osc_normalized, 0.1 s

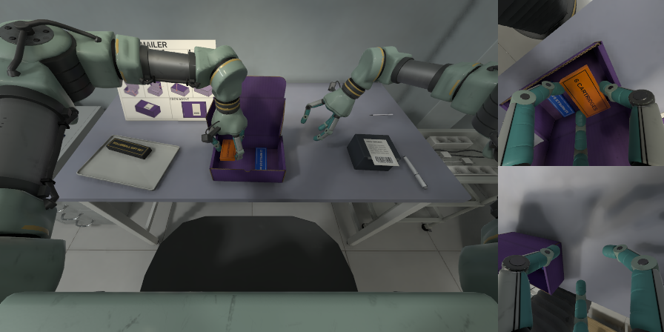R 597 -232 848, 0 42 -91, -50 -79 -37, 74, tips 0 -45 147, 39 23 146, -39 22 147. L 490 52 861, 0 1 -100, 4 100 1, 56, tips 0 39 147, 30 -18 145, -30 -18 146. Base. Head 0 53. Camera 101 -1 1290, 60 0 -80, 0 -100 0

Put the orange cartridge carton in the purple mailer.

[0.000, 0.000, 0.000, 0.000, 0.000, 0.000, -0.04, 0.000, 0.000, 0.000, 0.000, 0.000, 0.000, 0.000, 0.000, 0.000, 0.023, -0.019, -0.095, -0.008, -0.009, 0.001, 0.41, 0.000, 0.000, 0.000, 0.000, 0.000, 0.000, 0.000, 0.000, 0.000, 0.000, 0.000, 0.000, 0.000, 0.000]
